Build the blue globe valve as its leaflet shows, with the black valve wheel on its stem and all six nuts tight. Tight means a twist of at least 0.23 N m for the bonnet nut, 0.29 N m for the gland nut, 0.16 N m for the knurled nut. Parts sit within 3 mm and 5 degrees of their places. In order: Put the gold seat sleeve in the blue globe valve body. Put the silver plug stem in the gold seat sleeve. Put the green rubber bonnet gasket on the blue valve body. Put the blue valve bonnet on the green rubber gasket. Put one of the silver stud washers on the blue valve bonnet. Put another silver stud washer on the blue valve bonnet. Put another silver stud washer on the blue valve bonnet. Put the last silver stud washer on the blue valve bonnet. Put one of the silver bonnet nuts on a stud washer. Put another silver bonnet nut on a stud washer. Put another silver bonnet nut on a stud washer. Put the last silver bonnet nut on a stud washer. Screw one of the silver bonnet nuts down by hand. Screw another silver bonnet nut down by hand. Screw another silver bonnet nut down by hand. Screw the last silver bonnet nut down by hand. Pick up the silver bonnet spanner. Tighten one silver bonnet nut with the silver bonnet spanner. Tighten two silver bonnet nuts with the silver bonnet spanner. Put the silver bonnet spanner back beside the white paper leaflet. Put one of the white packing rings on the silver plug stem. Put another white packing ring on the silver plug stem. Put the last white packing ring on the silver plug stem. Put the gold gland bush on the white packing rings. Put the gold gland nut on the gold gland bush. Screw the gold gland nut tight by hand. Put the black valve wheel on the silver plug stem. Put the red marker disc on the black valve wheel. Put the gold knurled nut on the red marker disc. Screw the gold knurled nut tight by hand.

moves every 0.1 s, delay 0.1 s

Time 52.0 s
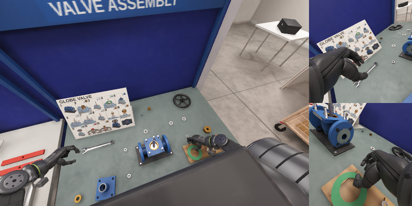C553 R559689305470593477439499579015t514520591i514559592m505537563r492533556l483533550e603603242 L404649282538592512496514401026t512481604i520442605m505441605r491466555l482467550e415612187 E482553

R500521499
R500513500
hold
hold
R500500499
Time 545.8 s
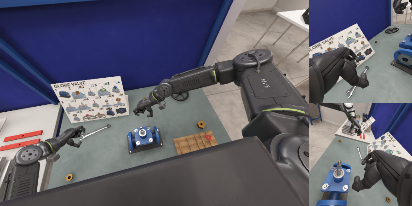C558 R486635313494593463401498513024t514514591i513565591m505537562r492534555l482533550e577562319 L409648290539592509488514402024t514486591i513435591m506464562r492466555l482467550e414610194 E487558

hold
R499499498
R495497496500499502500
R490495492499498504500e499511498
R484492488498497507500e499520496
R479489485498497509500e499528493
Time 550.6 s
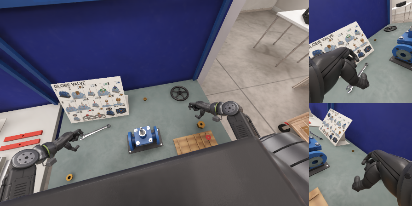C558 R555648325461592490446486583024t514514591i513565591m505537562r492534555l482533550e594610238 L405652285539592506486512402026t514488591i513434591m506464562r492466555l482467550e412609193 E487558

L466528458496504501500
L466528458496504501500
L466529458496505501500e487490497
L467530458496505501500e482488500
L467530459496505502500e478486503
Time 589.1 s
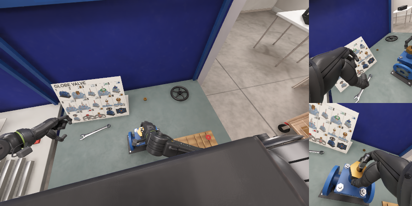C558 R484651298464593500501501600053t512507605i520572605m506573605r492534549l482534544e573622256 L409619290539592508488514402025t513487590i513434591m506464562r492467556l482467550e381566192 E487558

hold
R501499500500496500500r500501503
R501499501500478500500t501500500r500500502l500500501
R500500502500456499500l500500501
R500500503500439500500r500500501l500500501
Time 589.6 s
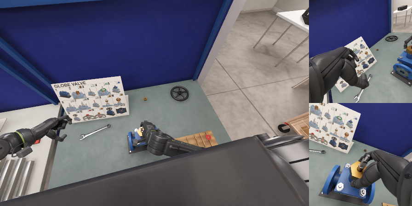C558 R484651298465594497493501600057t512504605i520574605m506574605r492534555l482533548e575621258 L409619290539592508488514402025t513487590i513434591m506464562r492467556l482467550e381566192 E487558

R501500503499431500500l501500502
R501498503499429501500
R501497504499429501500
R500497504499430501500
R499497504499430501500t500503500i499497500m500497500
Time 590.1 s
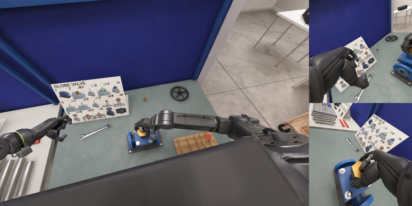C558 R483652297485594469412502548057t513504605i520574605m505574605r492534556l483533550e585603290 L409619290539592508488514402025t513487590i513434591m506464562r492467556l482467550e380566191 E487558

R497496502499431501500t500505500i499495500m500495500
R497495500499435501500i500495500m500495500
R498496499498453501500t500504500i500495500m500495500
R500497499499473501500t500504500i500495500m500500499
R501498499499489500500t500502500i500499500m500499500
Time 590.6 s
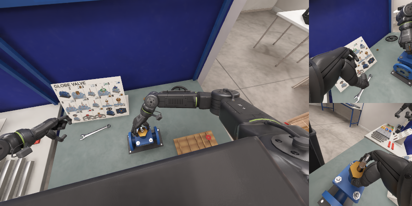C558 R484652298517594470411502455048t513509605i520569605m505569605r492534556l483533550e567593309 L409619290539592508488514402025t513487590i513434591m506464562r492467556l482467550e381566191 E487558

R502499499500496500500t500508500i500498500m500497500r500500499l500500499
Rt500514498i500495499m500493499r500500497l500500498
Rt500515498i499493499m500493498
Rt500515497i499491499m500491498l501500498
Rt500515498r500500498l501500498
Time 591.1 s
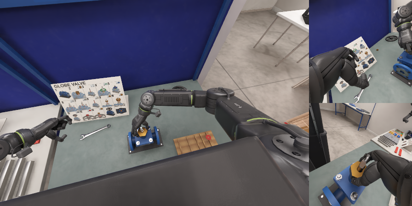C558 R484651298520594471416501446045t513511605i520568605m505569605r492534553l482533548e564593310 L409619290539592508488514402025t513487590i513434591m506464562r492467556l482467550e381566191 E487558

Rr500500498
R501499499500503500500r500500498l500500498
R502499500500519500500
R503499500500539500500t500516498r500500498l500500498
R504500500500556500500
R505500500500565501500
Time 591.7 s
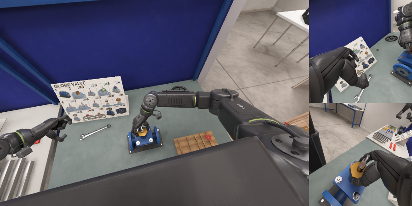C558 R484651298514594468407502464044t513511605i520567605m506568605r492534550l483533545e570594308 L409619290539592508488514402025t513487590i513434591m506464562r492467556l482467550e381566191 E487558

R505500498500569501500r499501498l500501499
R504500497500571501500
R504500497500572502500
R504499497501573502500
R504499497501572501500t503515498m499491499r500501499l500501499
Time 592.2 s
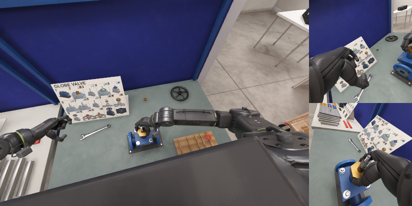C558 R484652298481594471421503561044t511511604i520567605m506569605r491534548l482534544e586604288 L409619290539592508488514402025t513487590i513434591m506464562r492467556l482467550e381566191 E487558

R503499497501567500500
R503499497501551500500e463532435
R503500498501533500500t502512499i499494500m500493499r500501500e470520451
R503500499501517500500t501504500i500498500m500498500r500501500
Rt500499500i500501500m500501500r500499500
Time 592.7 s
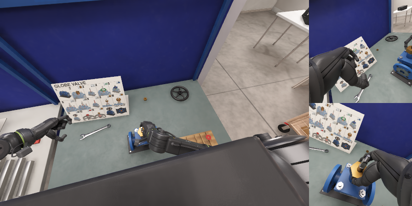C558 R484651298464593497495501600044t512511605i520568605m505569605r492535547l482535543e575621258 L409619290539592508488514402025t513487590i513434591m506464562r492467556l482467550e381566192 E487558

Ri500501500m500502500r500499500
Rt500499500i500502500m500502500
Rt499498500i500502500m500503500
Rt500495500i500505500m500505500r500500501l500500501
Rm500503500r500499503l500499503
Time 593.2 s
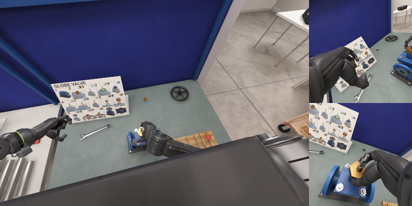C558 R484651298464593500501501600050t512508605i520570605m505572606r492535547l482535543e573622255 L409618290539592508488514402025t513487590i513434591m506464562r492467556l482467550e381566192 E487558

hold
R501499499r500499505l501499504
R501499499500496500500r500500504l500500503
R500500500500477500500r500500503
R500500502500456500500r500500502l500500501
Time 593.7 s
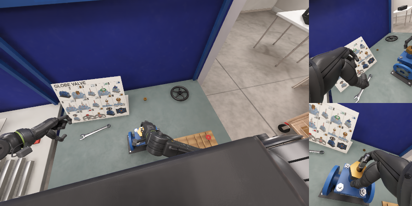C558 R484651298464593499500501600058t512504605i520574605m505575606r492533553l482533547e573622255 L409618290539592508488514402025t513487590i513434591m506464562r492467556l482467550e381566192 E487558

R500500503500439500500r500500502l500500501
R501499503500432500500
R501499503499429500500l500500501
R501498504499429501500l501499501
R500497505499430501500
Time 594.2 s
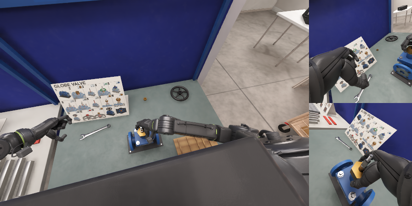C558 R483652297479594474425501566058t512504605i520575605m505575606r492534555l482534549e585608282 L409618290539592508488514402025t513487590i513434591m506464562r492467556l482467550e380566192 E487558

R499496504499430501500t500502500i500498500m500497500
R498496502499431501500t500507500i500495500m500495500
R497495500498435501500t500509500m500495500
R498496499498453501500t500504500i500495500m500495500
R499497499499473501500t500499500i500495500m500499500
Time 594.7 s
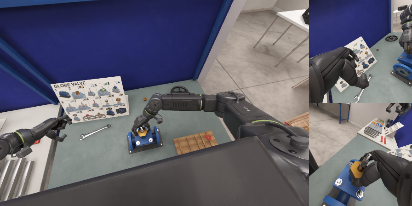C558 R484652298513594469405502468049t512510605i520571605m505571606r492534555l482533550e571594307 L409618290539592508488514402025t513487590i513434591m506464562r492467556l482467550e381566191 E487558

Rt500499500i499500500m500499500
R502499499500500500500t500507499i499499500m500497499r500500499
R503500500500518500500t500514498i499496499m500494498r500500498l500500498
R503500500500538500500t501516498i500493499m500492498r500500497
R504500500500556500500t501514498l501500498
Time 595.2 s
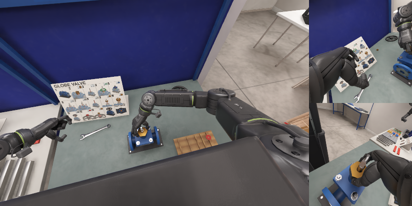C558 R484651298517594470412501452046t512511604i520569605m505569605r492534555l482533549e566594309 L409618290539592508488514402025t513487590i513434591m506464562r492467556l482467550e381566191 E487558

R505500499500566500500t501515498i499492499m500491498r500500498l501500498
R505500498499569501500r500500498
R504499497500570502500r500500498l500500498
R503499496500571502500
R503499497501572502500t503515498r500500498l500500498
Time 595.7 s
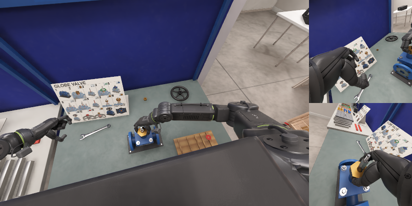C558 R484652298487594468409502542044t512511604i520568605m506569605r492533551l483533546e585600294 L409618290539592508488514402025t513487590i513434591m506464562r492467556l482467550e381566191 E487558

R503499497501572501500
R503499497501567501500
R502499497501552500500t503515498r500501498l500501499e462531433
R502499498501533500500t502511499i499494500m500493499r500501499e469519450
R502499499501517499500t501504500i500498500m500498500r500500501l501500500
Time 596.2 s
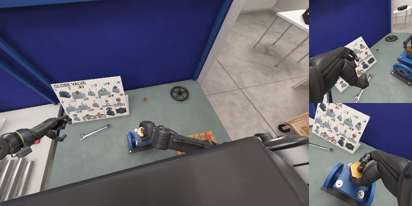C558 R484652298464593494486502599044t512511604i520568605m505569605r492533549l482533544e577620261 L409618290539592508488514402025t513487590i513434591m506464562r492467556l482467550e381566192 E487558

Rt500499500i500501500m500501500r500499501l500499501
R502499499t500499500i500501500m500501500
Rt500499500i500502500m500502500
Rt500498500i500502500m500503500
Rt500495500i500505500m500505500r500500501l500500501
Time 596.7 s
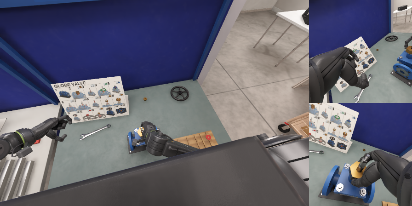C558 R484651298465594500501501600049t512509604i520570605m505570605r492533549l482533544e572622254 L409618290539592508488514402025t513487590i513434591m506464562r492467556l482467550e381566192 E487558

Rt501496500i500504500m500503500r500500503
Rl500501503
Rl500500503
R501500500500496500500r500500502
R501500501500477500500l501499502
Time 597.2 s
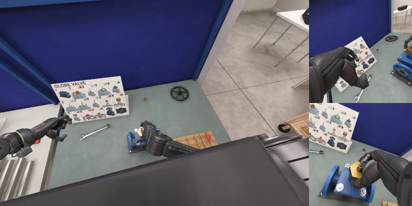C558 R484651298465594500501501600057t513505604i520574605m506574605r492533552l482533547e572622254 L409618290539592508488514402025t513487590i513434591m506464562r492467556l482467550e381566192 E487558

R500500501500456500500l500500501
R501500502500439500500r500500501l500500501
R501499503499432500500e533455585
R501498503499429501500l500500501
R501498504499429501500r499501501
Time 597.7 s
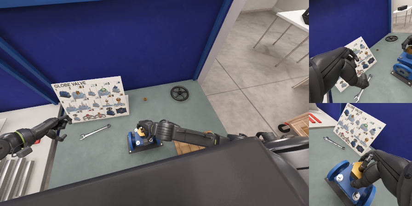C558 R483652298473594479441501581057t513504604i520574605m505574605r492533554l482532549e584613274 L409618290539592508488514402025t513487590i513434591m506464562r492467556l482467550e381566192 E487558

R500497505499429501500e480453574
R499497505499430501500t500503500i500497500m500497500e463467559
R498496502499431501500t500505500i500494500m500495500
R497496500498435501500t500505500m500495500
R498496499498453501500t500505500i500495500m500495500
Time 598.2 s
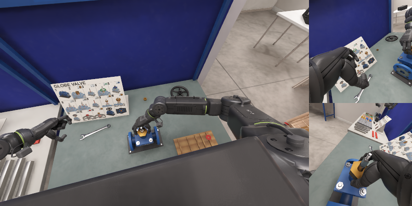C558 R484652298507594467401502487052t513507604i520571605m505572605r491534555l482532550e575596304 L409618290539592508488514402025t513487590i513434591m506464562r492467556l482467550e381566191 E487558

R499497499499473501500t500505500i500499500m499500500
Rt500503500i499499500m500499500
R502498499500496500500t500509499i499497500m500497499r500500499l501501499
Rt500515499i499493500m500493499r500500497l501500498
Rt500515498i500492499l501500498
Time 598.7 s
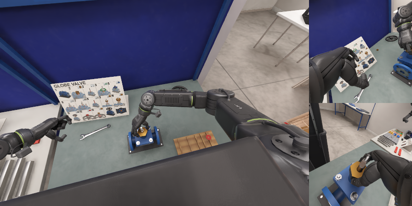C558 R484651298519594471416501447046t513510604i520569605m505569605r491534555l482533550e564594309 L409618290539592508488514402025t513487590i513434591m506464562r492467556l482467550e381566191 E487558

Rt501515498i500491499m500491499l501500498
Rr500500498l501500498
Rr500500498l500500498
R501499499500504500500t500516497r500500498l500500498
R502499500500520500500
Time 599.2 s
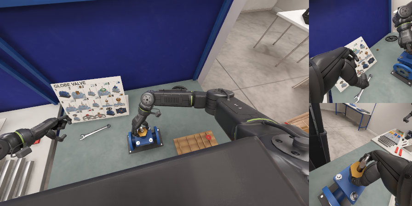C558 R484651298520594471416501446044t513511605i520567605m505568605r492533551l482533546e564594309 L409618290539592508488514402025t513487590i513434591m506464562r492467556l482467550e381566191 E487558

R503500500500539500500r500501498l500501498
R504500500500556500500
R505500500500565500500
R505500498500569501500r500501498l500501499
R504500497500570501500
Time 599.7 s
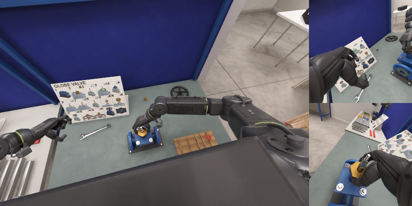C558 R484652298498594466401503513044t513511604i521567605m505568605r492534549l482534544e578596303 L409618290539592508488514402025t513487590i513434591m506464562r492467556l482467550e381567192 E487558

R504499497500571502500t502516498i498492499r500501499l500501499
R503499497501572501500
R503499497501572501500t505515498m500491498r500501499
R503499497501567500500
R503499497501551500500e462530432
